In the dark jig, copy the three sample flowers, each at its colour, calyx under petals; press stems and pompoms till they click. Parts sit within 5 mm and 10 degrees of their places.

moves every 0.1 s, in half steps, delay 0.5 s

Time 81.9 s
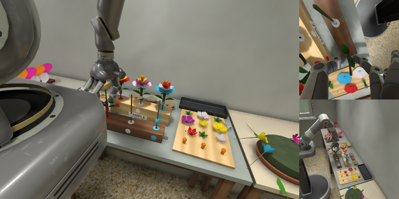C529 R461575384496600494436493424022t500476676i530622659m500521678r470620661e495426339

R434498567498506501500
R430512574498506501500
R435516578500508500500
R444516581502508499500
R453516587503506501500
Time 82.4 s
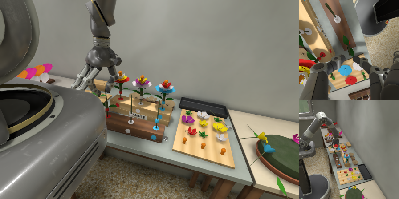C529 R455563390496600495434494425022t500476676i530625657m500521678r470618663e493421335

R465516594503506501500
R473516596503508501500
R481518597500508500500
R485524595500506500500
R489544577503506501500
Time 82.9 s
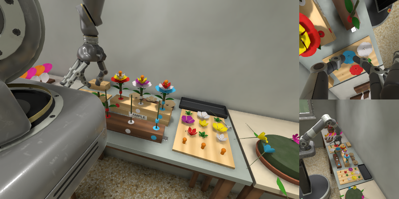C529 R438567411496600494429493430022t500476676i530625657m500521678r470619662e484432351

R493558553
R497554528503502501500
R500540510
R500522500
R502510499
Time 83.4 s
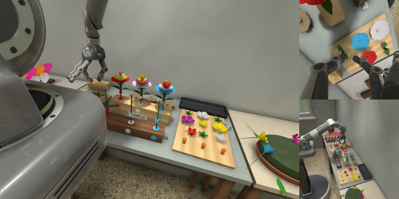C529 R431573438495600494425492435022t500476676i530625657m500521678r470619662e476450367

hold
hold
hold
hold
R504514502500502500500
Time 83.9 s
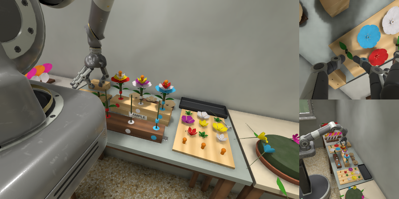C529 R430584443495600495424492436022t500476676i530625657m500521678r470619662e473462373

R508530504
R507538503500502500500r500503497
R504538502
R501534502r500503497
R500526500r500503497
R500516500
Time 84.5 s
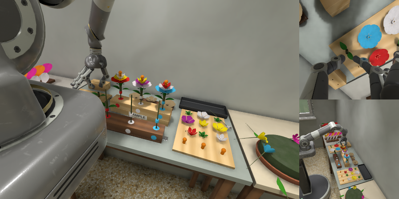C529 R431585443495600495423493436022t500476676i530625657m500521678r470619662e473462373

R500506500r500505496
hold
hold
Rr500505496
Rr500504496
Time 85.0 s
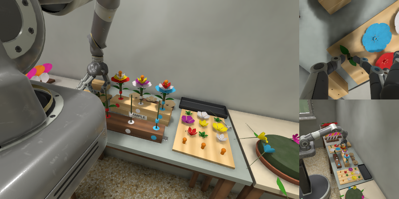C529 R432595444495600495423493437022t500476676i530625657m500521678r470616664e472469375

Rt500505500m500495500
Rm500494500
Rt500506500m500494500
Rt500506500m500494500r500501499
Rt500505500m500494500
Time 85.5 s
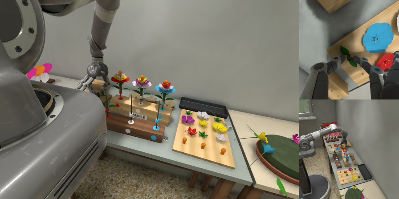C529 R432596444495600495423493437022t500476676i530625657m500521678r470621660e472469376

Rt500501499m500497499
Rt500503498i500496503m500494497r500496503
Ri500493506r500494505
Rt500505499i500493506m500494498r500494505
Ri500494505r500495504
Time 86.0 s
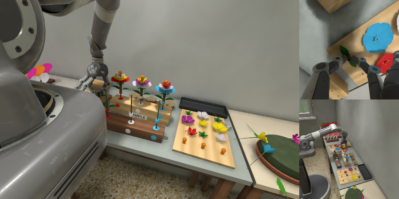C529 R432596444495600495423493437010t500482676i530625657m500515679r470624657e472469376

R500496500i500493505r500495504
R500480500i500494504r500494504
R500460500
R502448499i500498502r500496503
R502444499
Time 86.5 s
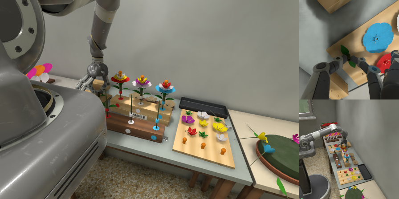C529 R432596444495600495423493437008t500483676i530619662m500514678r470619661e472469376

R500442500e507470488
R500444500e507470486
R501444497i500500499r500499501e504468485
R501440497
R506438491i500499500
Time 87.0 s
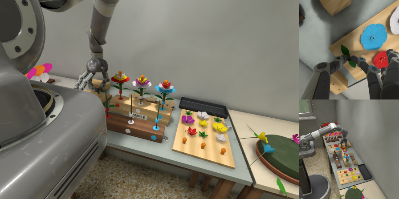C529 R432588444495600495423493437008t500483676i530612667m500514679r470612666e473464374

R509438482
R515438468
R520440455
R529448439
R537460426
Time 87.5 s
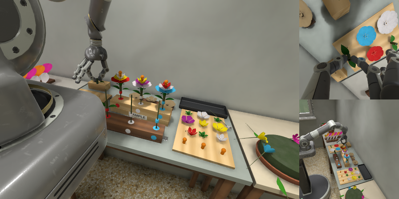C529 R432572444494600496423493437008t500483676i530611667m500514679r470611668e474455370

R544474415
R549484409
R553488411
R560488414
R565488417
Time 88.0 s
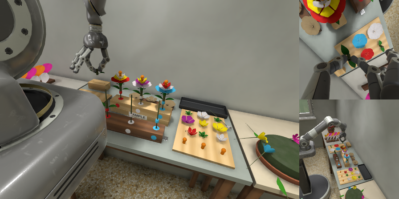C529 R437556433495600496423493437008t500483676i530610668m500514679r470610668e479439358

R572488420
R576488427
R579488432
R584488436e517476433
R587490439e515480437
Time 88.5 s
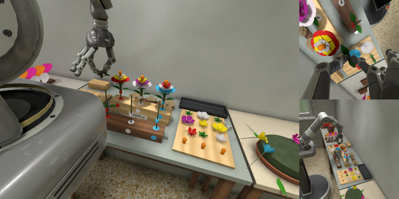C529 R451550409495600496423493437008t500483676i530610668m500514679r470610668e488423339

R582494442e506482445
R570500450e504486456
R546514469e512498482
R522526485e516508506
R506522498e512508511
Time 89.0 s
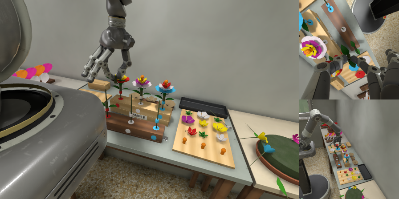C529 R473547388494600496423493437008t500483676i530610668m500514679r470610668e492413318

R500510500
hold
hold
R501500502
hold
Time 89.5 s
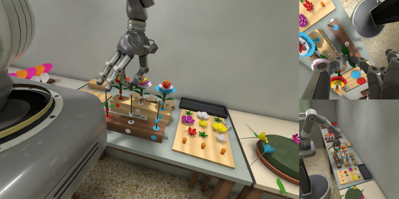C529 R488549377494600496423493437008t500483676i530610668m500514679r470610668e495411310

R500502500
R500506500500490500500
R500510500500480500500
R500512500502484499500
R500516500
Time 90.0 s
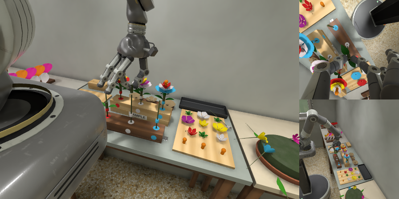C529 R489551377494600495423493437008t500483676i530610668m500514679r470610668e496411311

R499518498500500500500
R500520500
R502528499
R500540500
R500546500
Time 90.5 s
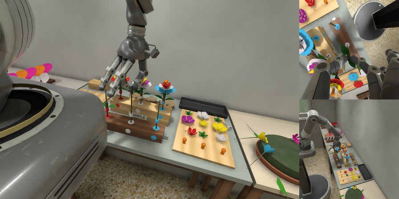C529 R489553377495600495429493430008t500483676i530610668m500514679r470610668e498413312

R500548500
R500548500
R500546500
R500540500
R500532500
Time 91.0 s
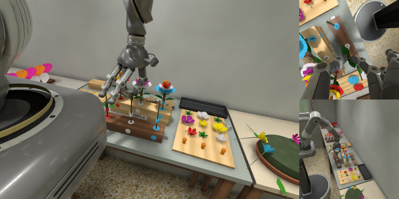C529 R489560377495600495429493429008t500483676i530610668m500514679r470610668e501416317

R500516500
R499504498
hold
hold
Rt500503499m500495498
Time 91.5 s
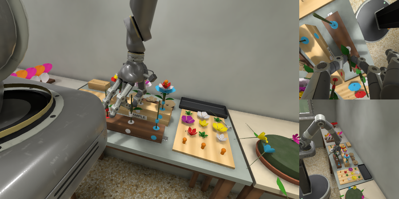C529 R489573377495600495429493430008t500483676i530610668m500514679r470610668e505423326

Rt500501500m500498500
R500500500t500499500m500501500
Rt500498500m500502500
Rt500496500m500503500
Rt500495500m500504500
Rt500494499i500507495m500506499r500507495
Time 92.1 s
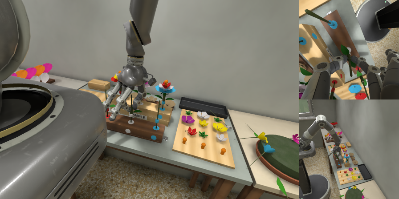C529 R489576377495600495429493430008t500483676i530610668m500514679r470610668e506424327

Ri500510493m500504499r500510492
Ri500510492r500511492
Rt500499500i500508494r500508494
R500496500i500506496r500505496
R500478500500502500500
